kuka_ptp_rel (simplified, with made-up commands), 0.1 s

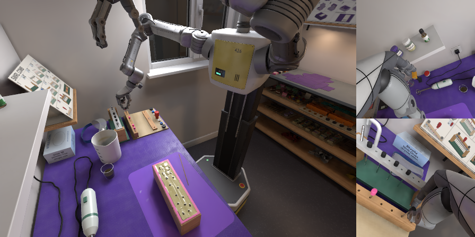R joints 82 92 -117 109 -144 32 -91, 522 -495 103, 3 0 -100, 97 -26 3, 1, tips 16 37 134, 17 60 135, 7 48 75, -11 44 67. L joints 110 38 -62 88 78 -98 72, 676 -6 606, 0 0 -100, -100 0 0, 104, tips 9 10 133, 25 -112 135, 6 -113 135, -11 -113 131. Torso joints 881. Base. Camera 893 461 687, -54 -61 -58, -74 67 -1

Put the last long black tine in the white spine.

R: PTP_REL {A1 2.28, A2 1.42, A3 -0.73, A4 0.33, A5 3.35, A6 0.08, A7 -3.56}
R: GRIP(0.0)
R: SET_thumb({thumb_x 0.0, thumb_y 0.1, thumb_z 0.9})
R: SET_middle({middle_x 0.0, middle_y 0.1, middle_z -1.4})
R: SET_ring({ring_x 0.0, ring_y 0.0, ring_z -1.8})
